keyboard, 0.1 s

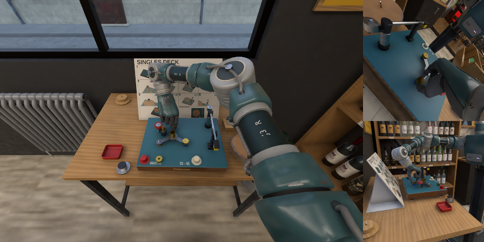R -38 464 440, 0 100 0, 33 0 -94, 10, tips 17 29 124, 15 65 125, 7 44 68, -10 40 60, -21 40 54. Base. Camera 1345, 0 71 70, 100 0 0

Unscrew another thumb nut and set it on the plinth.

> r1 q11 x10 thumb 0 2 0 index 0 -2 0 middle 0 0 -1 ring 0 0 -2 little 0 0 -1
